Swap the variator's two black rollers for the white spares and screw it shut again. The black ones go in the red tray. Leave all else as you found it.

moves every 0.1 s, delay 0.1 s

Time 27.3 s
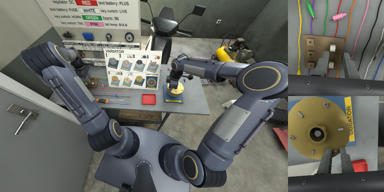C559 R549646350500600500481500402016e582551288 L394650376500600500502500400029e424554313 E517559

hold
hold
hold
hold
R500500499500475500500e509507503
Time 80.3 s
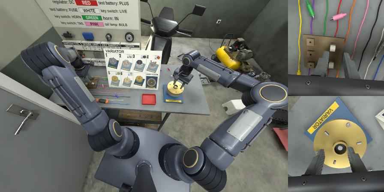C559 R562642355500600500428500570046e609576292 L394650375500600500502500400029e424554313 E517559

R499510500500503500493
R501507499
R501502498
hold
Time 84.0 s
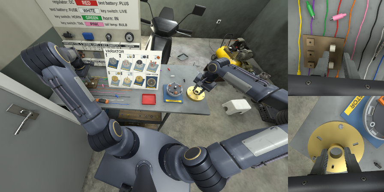C559 R595644340500600500435500576033e623572268 L393650376501600500502500400029e423554313 E517559

R513525493
R508519495
R504514497e506511500
R502513498e505511502
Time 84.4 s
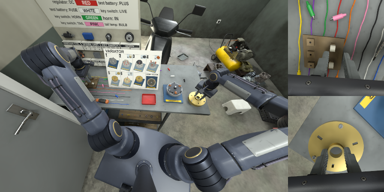C559 R601655337500600500435500576032e627576266 L393650376500600500502500400029e423554313 E517559

R501513499
R501513499
R500512499
R500510499500500500515
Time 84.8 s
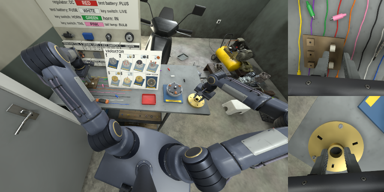C559 R602661337500600500435500576032e628580267 L393650376500600500502500400029e423554313 E517559

R500506499
hold
hold
hold
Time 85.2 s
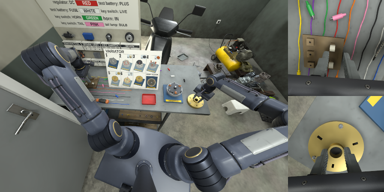C559 R602663337501600500435500576034e629581268 L394651376500600500502500400029e424554314 E517559

R500500499
hold
hold
hold
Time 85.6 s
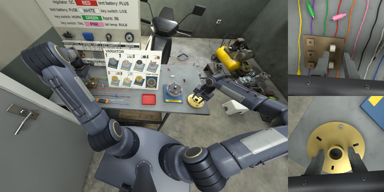C559 R602664337500600500435500576047e629581268 L393650376500600500502500400029e423554314 E517559

R500491499
R500482499501500500493
R496472501501503500500
R490467503500508500500
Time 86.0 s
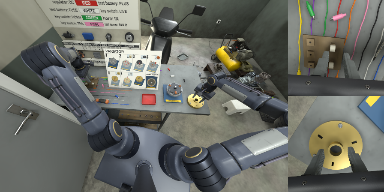C559 R602660337500600500435500576047e628579267 L393650376500600500502500400029e423554313 E517559

R478466510500518500493
R466470515500527500500e483487520
R456475519500534501497e479490528
R452479521500538501500e475490532
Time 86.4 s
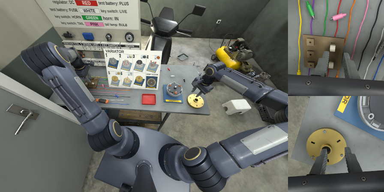C559 R594648341500600500455500589035e623572270 L393650376500600500502500400029e423554314 E517559

R449482523500540500500e471491534
R449486522500540500500e469494534
R455490519500536500500e471496530
R462491516500531500500
